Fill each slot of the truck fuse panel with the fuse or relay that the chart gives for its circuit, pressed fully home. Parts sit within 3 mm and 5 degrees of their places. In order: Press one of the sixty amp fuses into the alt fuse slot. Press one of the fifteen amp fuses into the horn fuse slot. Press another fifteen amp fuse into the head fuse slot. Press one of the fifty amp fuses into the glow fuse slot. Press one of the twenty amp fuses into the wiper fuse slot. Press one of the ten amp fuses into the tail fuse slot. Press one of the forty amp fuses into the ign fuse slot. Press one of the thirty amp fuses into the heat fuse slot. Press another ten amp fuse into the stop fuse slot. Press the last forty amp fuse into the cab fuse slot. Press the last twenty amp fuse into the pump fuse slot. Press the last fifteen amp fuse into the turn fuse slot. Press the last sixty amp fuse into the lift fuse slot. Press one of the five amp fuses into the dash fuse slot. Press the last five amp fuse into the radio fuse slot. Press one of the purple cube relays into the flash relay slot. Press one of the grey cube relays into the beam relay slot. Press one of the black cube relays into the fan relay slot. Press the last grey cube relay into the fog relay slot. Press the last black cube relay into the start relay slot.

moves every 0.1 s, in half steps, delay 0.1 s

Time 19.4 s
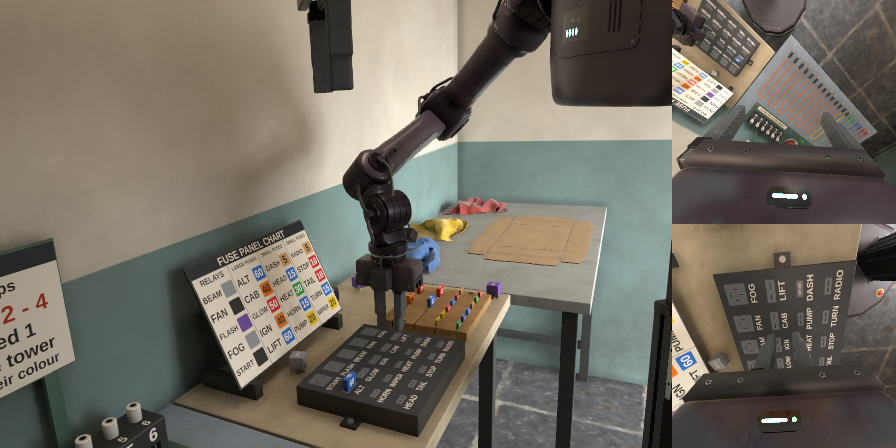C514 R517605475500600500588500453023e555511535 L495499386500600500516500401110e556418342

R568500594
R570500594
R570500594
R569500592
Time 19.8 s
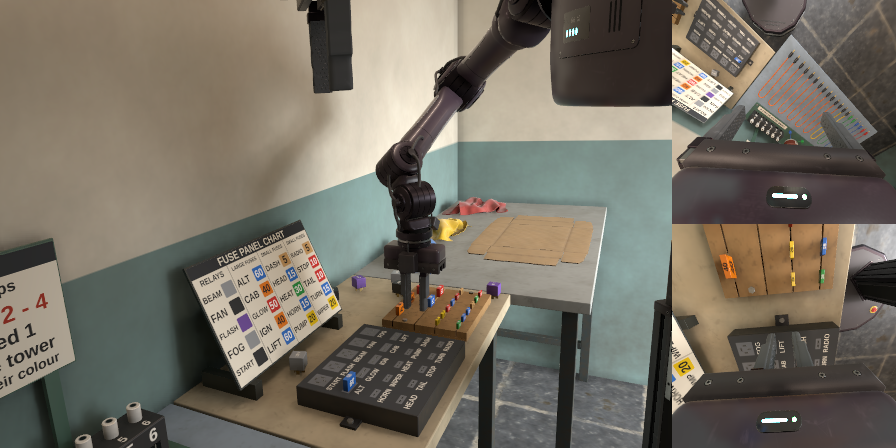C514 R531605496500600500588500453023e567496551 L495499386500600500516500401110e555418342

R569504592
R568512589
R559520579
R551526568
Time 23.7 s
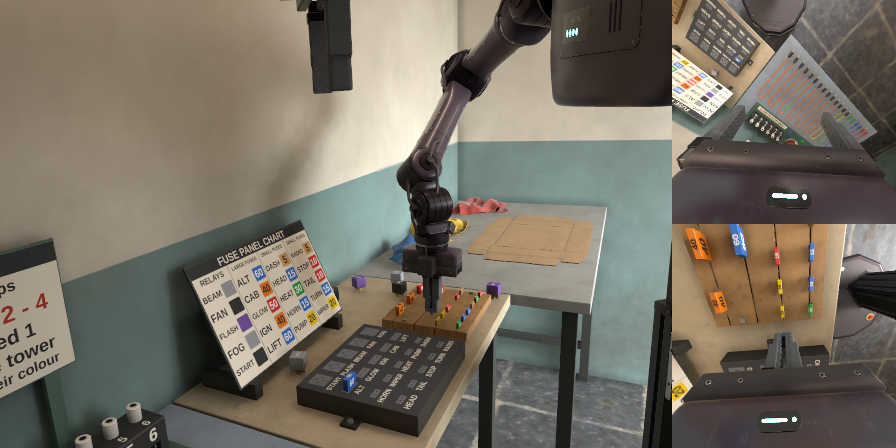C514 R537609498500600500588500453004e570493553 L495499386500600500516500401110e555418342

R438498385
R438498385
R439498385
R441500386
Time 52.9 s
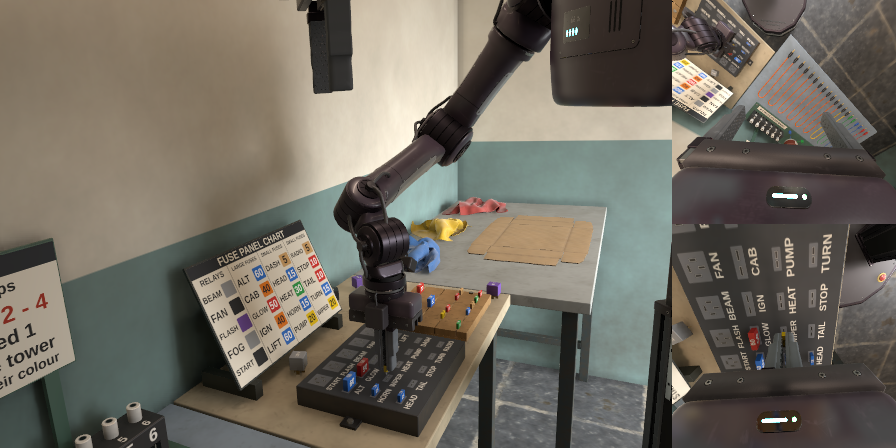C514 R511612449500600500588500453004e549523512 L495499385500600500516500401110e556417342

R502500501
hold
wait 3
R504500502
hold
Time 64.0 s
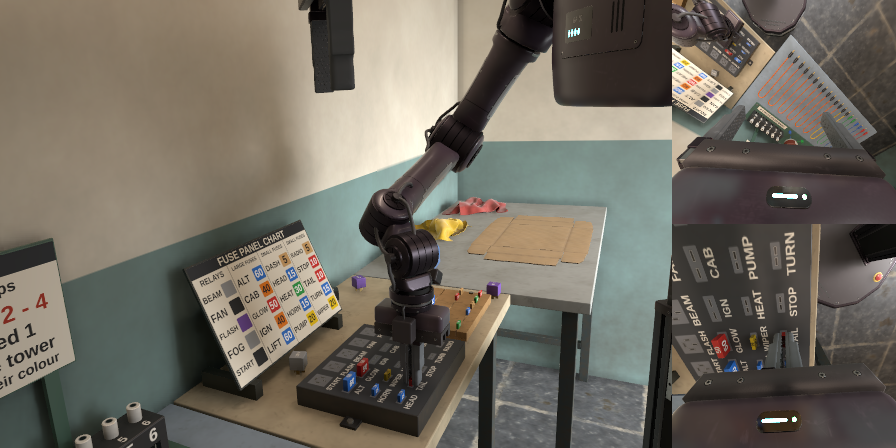C514 R521615444499600500588501453004e553526511 L495499386500600500516500401110e555418342

R501500503
hold
R501498503
hold
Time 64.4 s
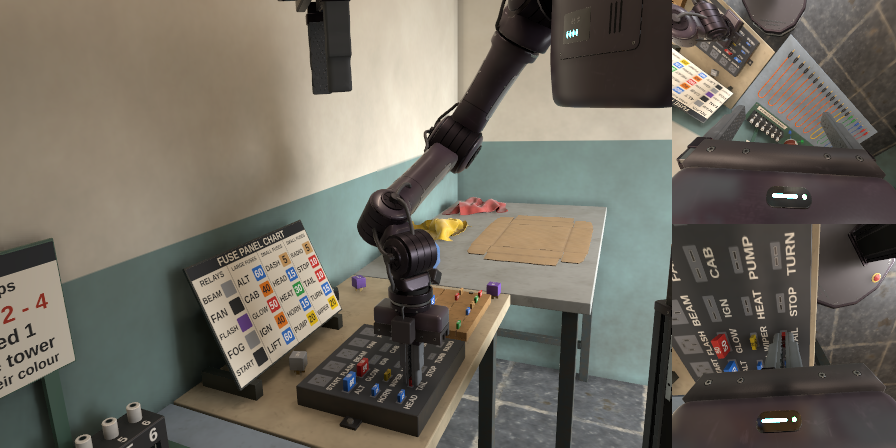C514 R521615444500600500588500453004e554526511 L494500385500600500516500401110e555418342

hold
R502498501502500501512
hold
hold
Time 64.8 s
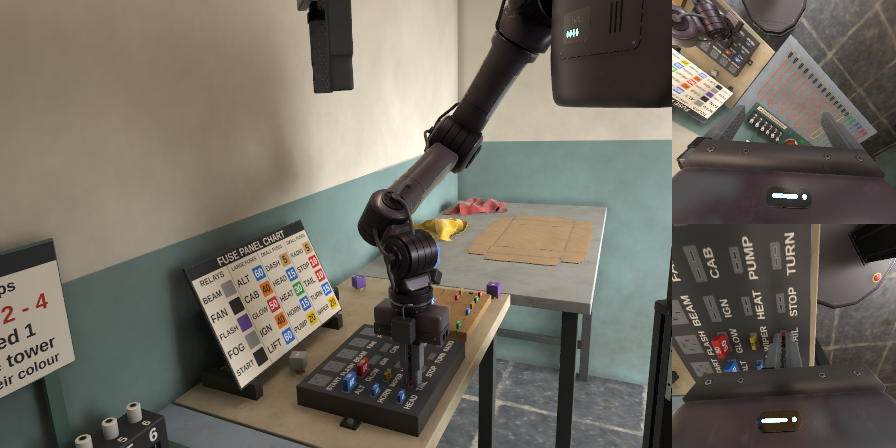C514 R521615444500600500588500453004e554526511 L495499385500600500516500401110e556418342

hold
hold
hold
R502498501500500500506
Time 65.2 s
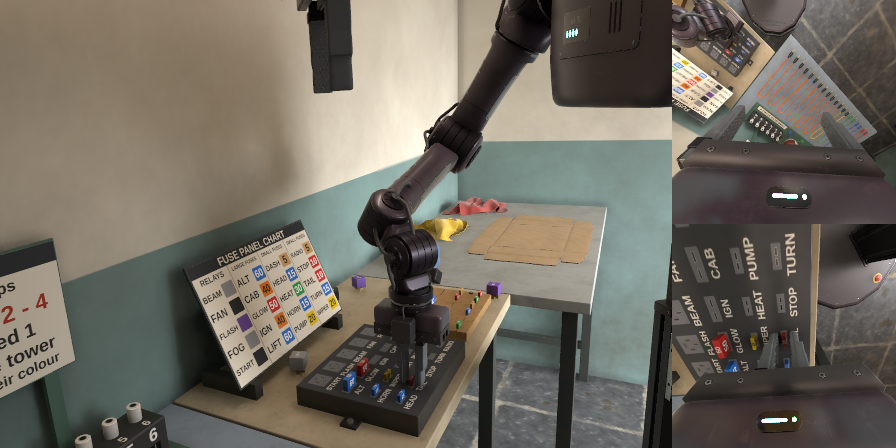C514 R521615444499600500588501453016e553526511 L495499386500600500516500401110e556418342

R502488501
R503478503500500500504
R502476514
R504478530
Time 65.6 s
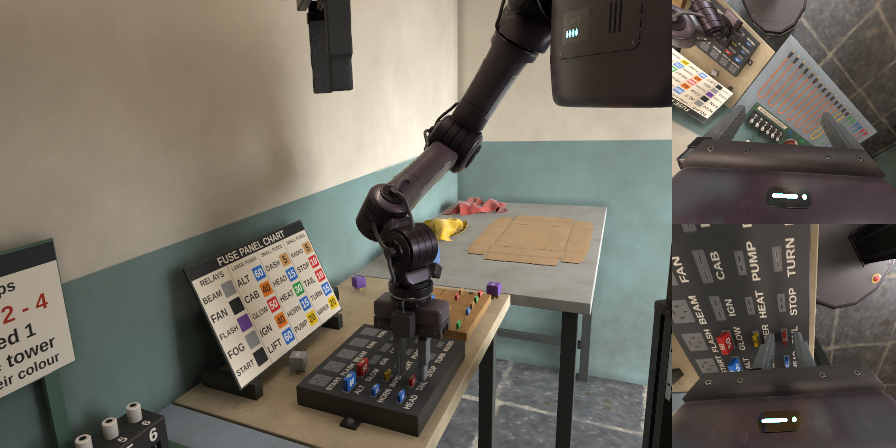C514 R521612445500600500588501453026e554526511 L495499386500600500516500401110e556418342

R507482558
R508488585
R509496603e520460579
R509498611
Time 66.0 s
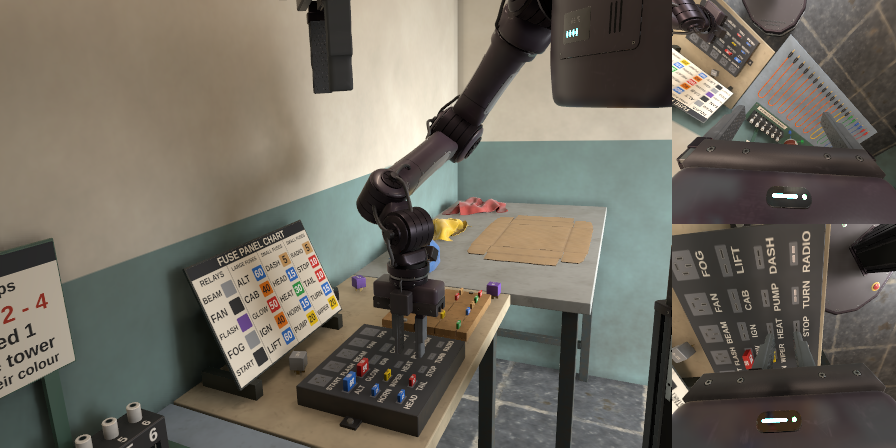C514 R522609459499600500588501453026e556522522 L495499385500600500516500401110e556418342

R510500614
R509500613
R509498613
R509498611
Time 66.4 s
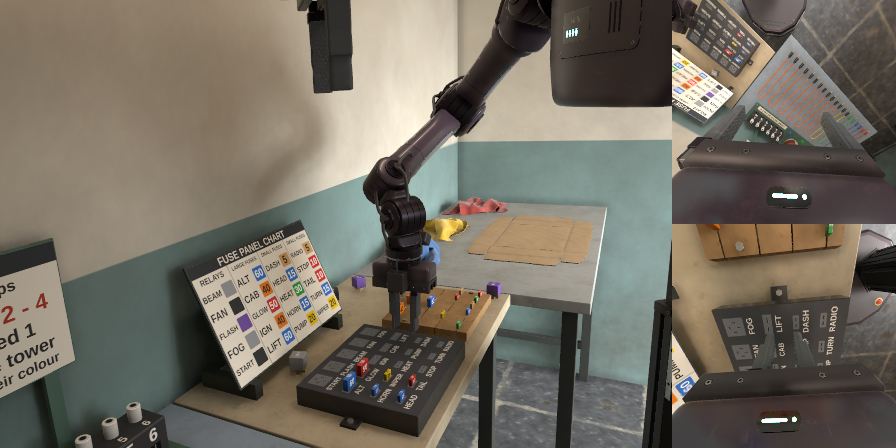C514 R523609485500600500588500453026e563511540 L495499386500600500516500401110e555418342

R510500610
R509504607
R507506597500500500500
R507508582
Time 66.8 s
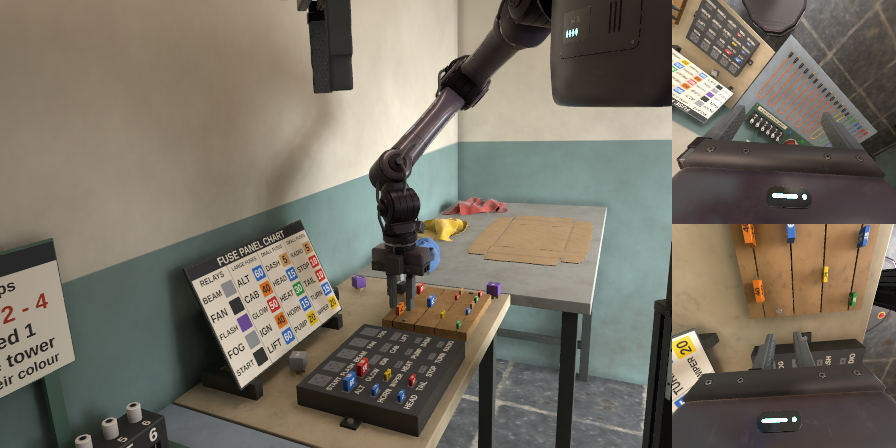C514 R524610509500600500588500453026e568497551 L495499386500600500516500401110e555418342

R507510567
R506510551
R503506532
R504504519
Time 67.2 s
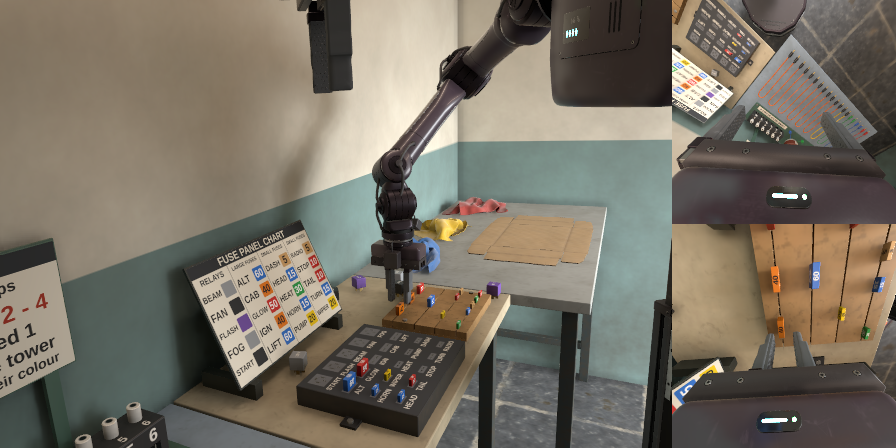C514 R525612523500600500588500453026e570491554 L495499386500600500516500401110e555418342

R504502511
hold
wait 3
R502498496
R502498495
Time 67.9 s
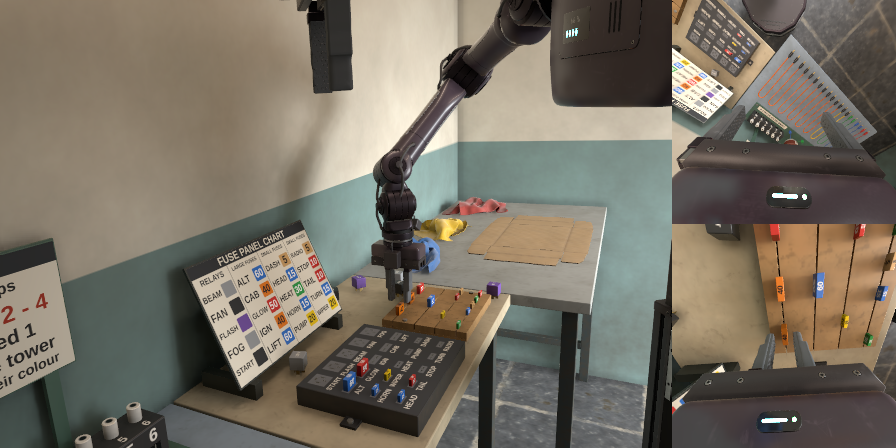C514 R525613525500600500588500453026e571491555 L495499386500600500516500401110e555418342

hold
hold
hold
R503512499
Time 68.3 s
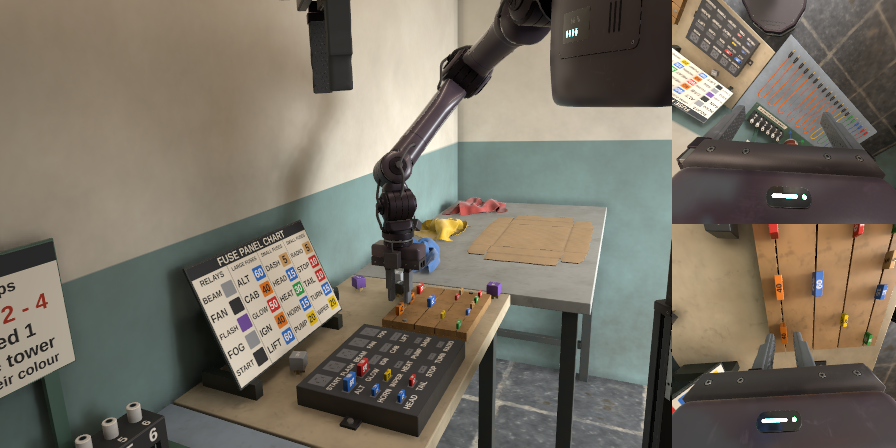C514 R525613524500600500588500453026e571491555 L495499386500600500516500401110e555418342

R503524499
R501524498
R501516498500500500474
R503508499
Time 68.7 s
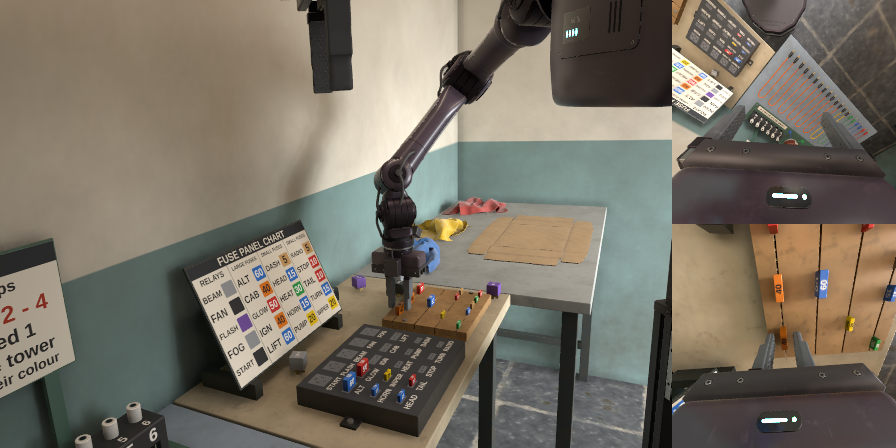C514 R525618525500600500588500453026e571494553 L495499386500600500516500401110e555418342

hold
hold
hold
hold
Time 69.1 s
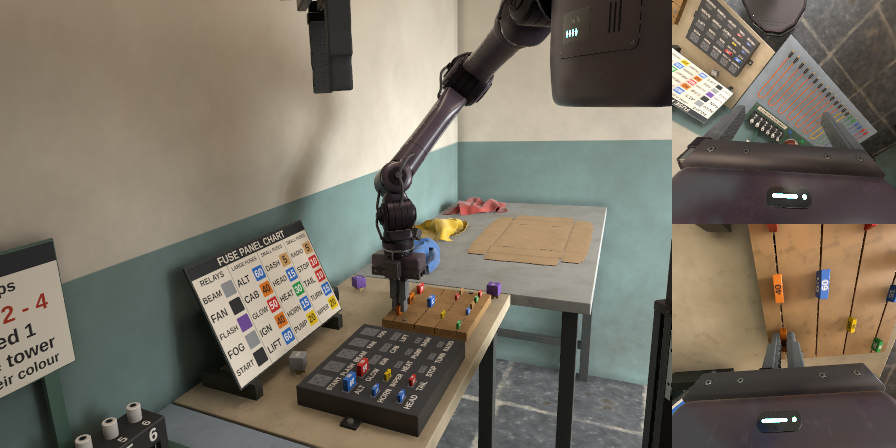C514 R525618524500600500588500453008e570495553 L495499386500600500516500401110e555418342

R503494499
R503478499
R500460496
R496454485
R492458468
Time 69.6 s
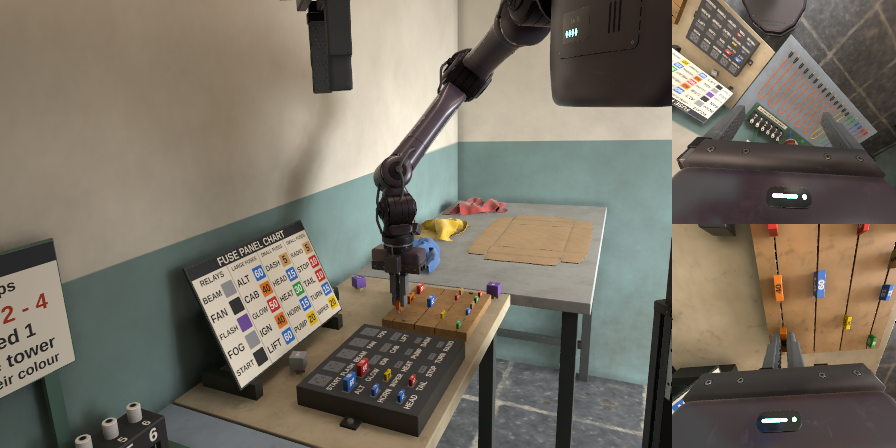C514 R525614524500600500588500453008e571492554 L495499386500600500516500401110e555418342

R482470437
R473480407
R466488389
R462496380
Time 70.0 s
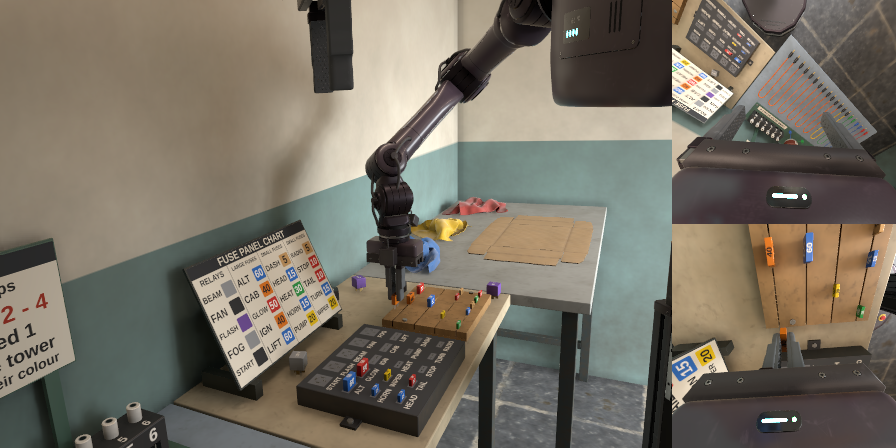C514 R521607511500600500588500453008e568495552 L495499386500600500516500401110e555418342

R462498378e449570433
R465498382
R468500394
R473502409
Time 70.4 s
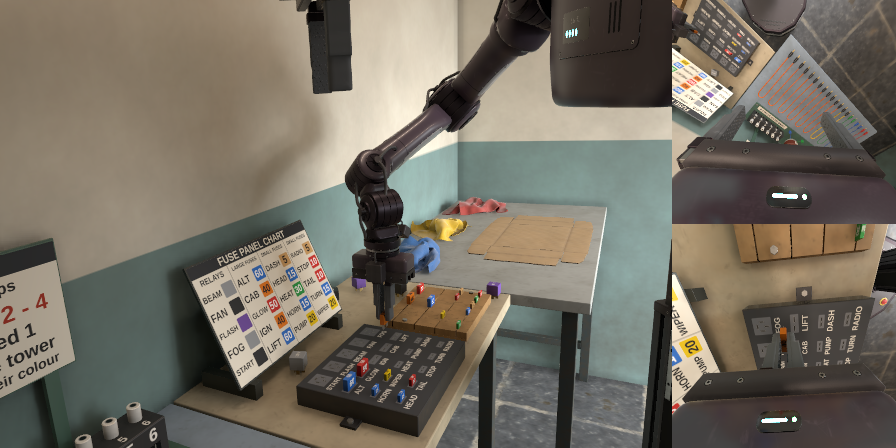C514 R513607485500600500588500453008e559510538 L495499386500600500516500401110e555418342

R480504427
R485506445
R490508463
R495508476
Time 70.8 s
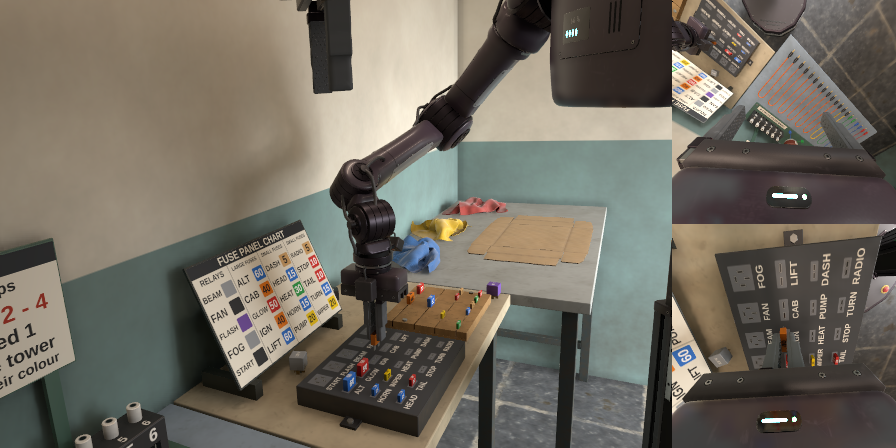C514 R508608468500600500588500453008e552517526 L495499386500600500516500401110e556418342

R499506488
R501504498
hold
hold
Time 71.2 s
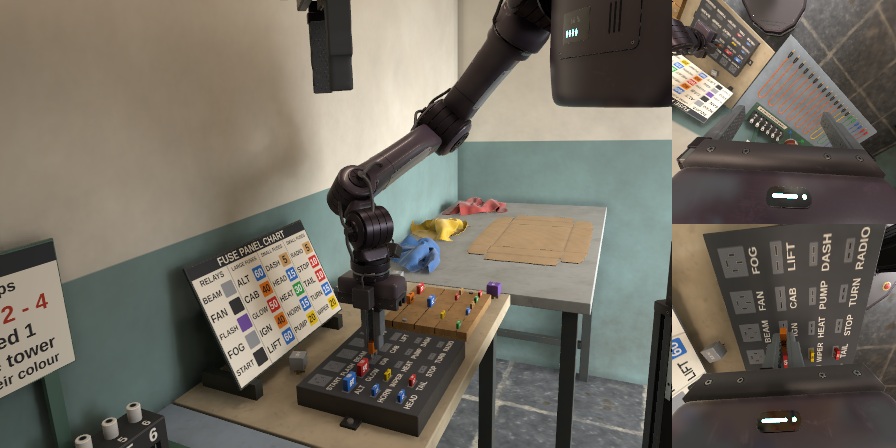C514 R507610465500600500588500453008e551518523 L495499386500600500516500401110e556418342

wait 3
R502498501
hold
hold
R502504501
R504508502
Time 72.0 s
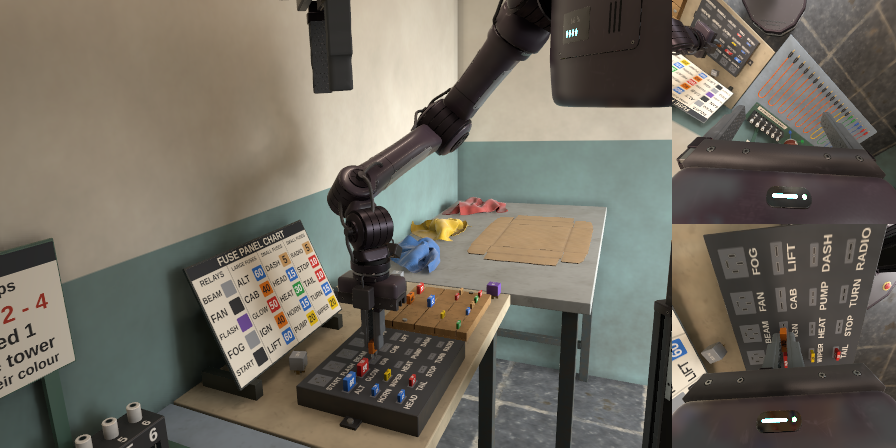C514 R507610465500600500588500453008e551518523 L495499386500600500516500401110e556418342

R504514500
R503518499
R506522501
R508526501
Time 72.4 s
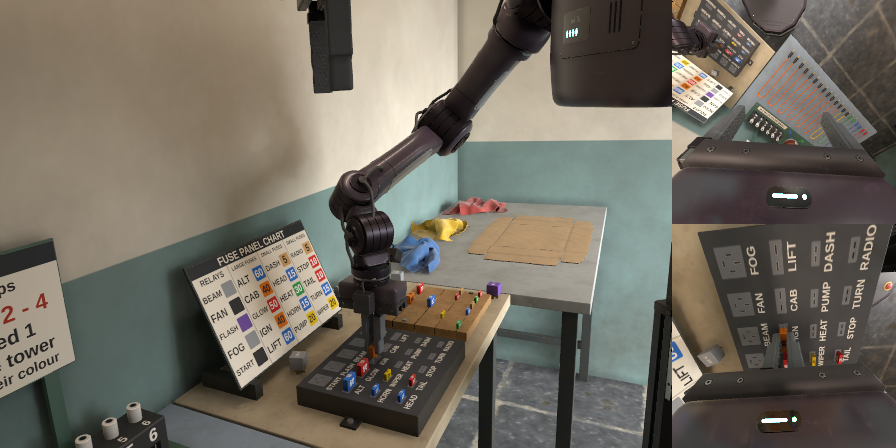C514 R507613465500600500588500453008e551519522 L495499386500600500516500401110e556418342

R505526502
R504528502
R504522502
R504520502
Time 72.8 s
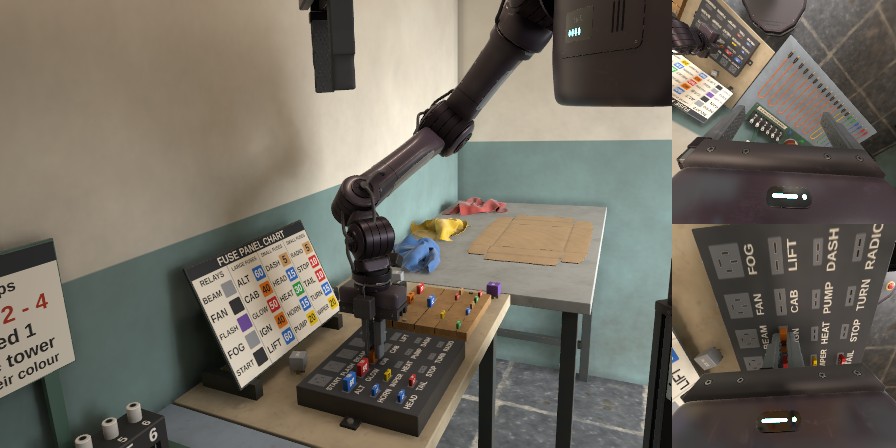C514 R507614465500600500588500453008e551519522 L495499386500600500516500401110e555418342

R502510501
R502500501
R502498501
hold
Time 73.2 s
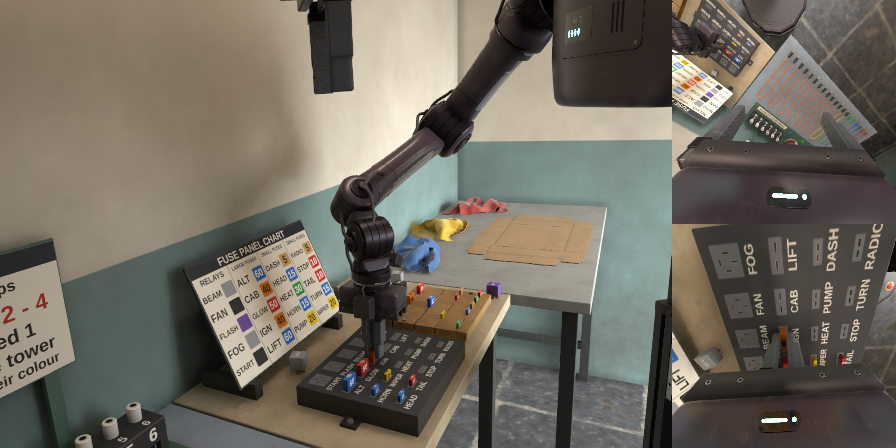C514 R507614465500600500588500453008e551519522 L495500386500600500516500401110e555418342

hold
hold
R502498501502500501512
hold
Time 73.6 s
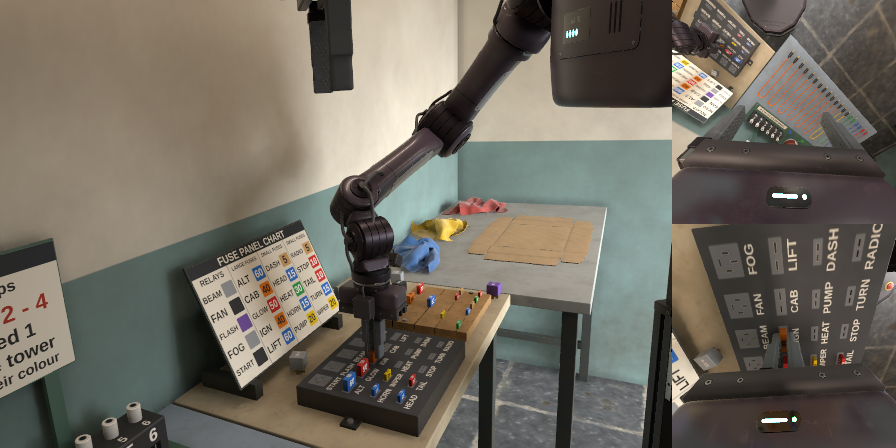C514 R507614465500600500588500453008e551519522 L495499386500600500516500401110e556418342

hold
hold
hold
hold
